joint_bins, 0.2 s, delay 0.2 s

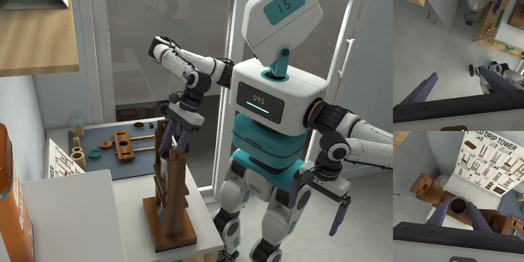R joints 117 24 -97 103 90 -87 -96, 505 -76 329, 42 -5 -91, -11 -99 0, 57. L joints 141 83 -124 124 -76 101 -139, 329 369 267, 0 0 -100, 0 -100 0, 128. Torso joints 385. Base. Camera 1129 646 1042, -60 -58 -54, -72 69 5

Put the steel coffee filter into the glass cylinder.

128 128 128 128 128 128 128 143 128 128 128 128 128 128 128 255 128 128 128 128
